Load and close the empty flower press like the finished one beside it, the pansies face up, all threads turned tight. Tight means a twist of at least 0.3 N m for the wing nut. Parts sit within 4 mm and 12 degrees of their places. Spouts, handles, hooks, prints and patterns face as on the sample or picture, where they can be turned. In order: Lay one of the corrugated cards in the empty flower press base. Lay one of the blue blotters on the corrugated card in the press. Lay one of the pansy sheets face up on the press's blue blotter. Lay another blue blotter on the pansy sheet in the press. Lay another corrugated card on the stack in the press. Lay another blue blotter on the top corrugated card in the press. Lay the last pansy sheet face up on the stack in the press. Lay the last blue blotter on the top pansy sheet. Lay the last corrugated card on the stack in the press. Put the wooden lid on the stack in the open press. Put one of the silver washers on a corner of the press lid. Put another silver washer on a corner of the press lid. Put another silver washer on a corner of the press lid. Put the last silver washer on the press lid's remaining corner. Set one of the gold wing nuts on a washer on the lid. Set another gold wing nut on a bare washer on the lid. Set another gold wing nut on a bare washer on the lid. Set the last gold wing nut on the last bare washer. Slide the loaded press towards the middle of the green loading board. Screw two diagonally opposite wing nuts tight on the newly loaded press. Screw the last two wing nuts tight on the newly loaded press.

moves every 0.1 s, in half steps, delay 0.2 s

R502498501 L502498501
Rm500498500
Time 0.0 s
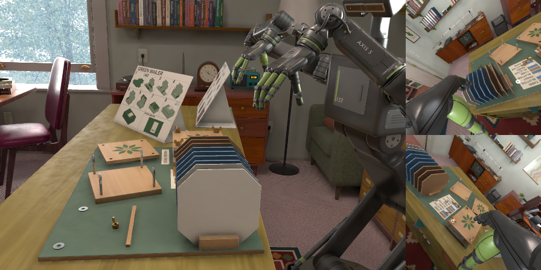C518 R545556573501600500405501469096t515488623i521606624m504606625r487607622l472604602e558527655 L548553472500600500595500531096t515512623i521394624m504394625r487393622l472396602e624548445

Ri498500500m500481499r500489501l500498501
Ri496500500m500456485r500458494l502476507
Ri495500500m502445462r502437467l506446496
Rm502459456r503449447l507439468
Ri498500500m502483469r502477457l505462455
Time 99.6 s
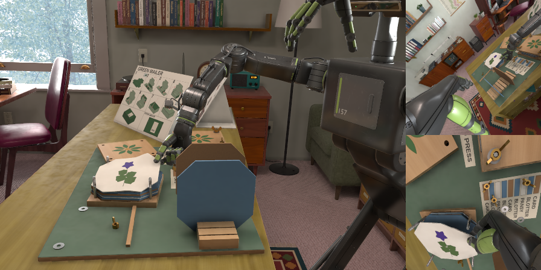C518 R470609507438538431529592525000t515541624i517552625m506545562r490543556l478541551e529539591 L558516435500600500599500486096t515512623i521394624m504394625r487393622l472396602e626524409

R507496499t500497500i500503500
R512498499t500495500i500504500
R518502500
R523504503t500498500i500503500m500500501r500499501l500500501
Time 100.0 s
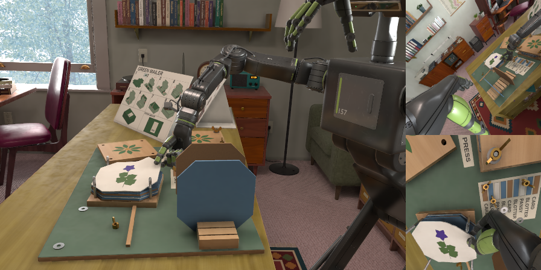C518 R470610507439540431531592526000t515538624i517554625m506545562r490543556l478541551e529540591 L558516435500600500599500486096t515512623i521394624m504394625r487393622l472396602e626524409

R532506503i499503500m500499505r500497503l500499503
R535504502m500499504r500497504
R524502501t500499500m500500505r500499506l501498505
Rm500500503r500500504l500500503
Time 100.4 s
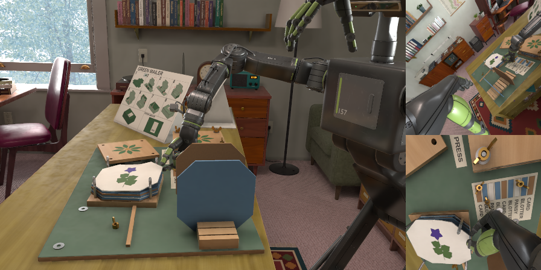C518 R476611507439540431530592526001t515535624i516558625m506544565r490541558l478541553e529540592 L558516435500600500599500486096t515512623i521394624m504394625r487393622l472396602e626524409

Rm500498505r500500503l500500503
Rm500498504r500500502l500500502
R505492498498502499500m500499504r500500502
R520460483491512491500r500500502l500500501
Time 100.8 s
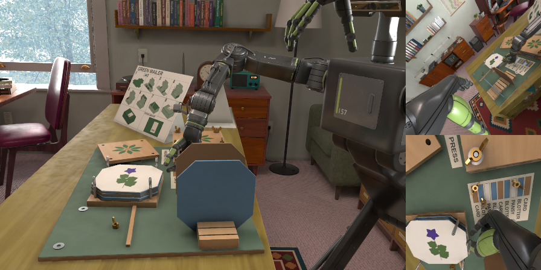C518 R477612507439540431530592526002t515534624i516559626m506543571r490540563l478540557e529539593 L558516435500600500599500486096t515512623i521394624m504394625r487393622l472396602e626524409

R536426469481524484500m500501502r500500502l500500501e506466496
R542408461478528482500e508456493
R545406460479530480500
R544408457477530479500
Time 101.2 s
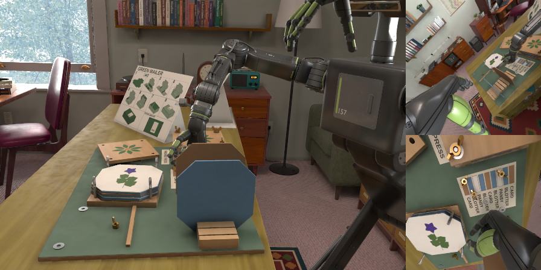C518 R482602502434539435540591513002t515534624i516559626m506543574r490540566l478540559e530535593 L558516435500600500599500486096t515512623i521394624m504394625r487393622l472396602e626524409

R544412457475530478500l501499501
R549418453473534477500e508462479
R557430446471540474500e509460469
R562448440467542472500e508466462
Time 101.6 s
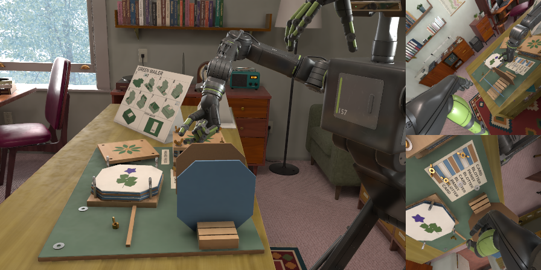C518 R492580492425540446556581483002t515534624i516559626m506543574r490540566l479539560e533525590 L558516435500600500599500486096t515512623i521394624m504394625r487393622l472396602e626524409

R563470438465544471500e506474458
R564484436464544470500e505478451
R565492434464544468500
R564496436464546468500
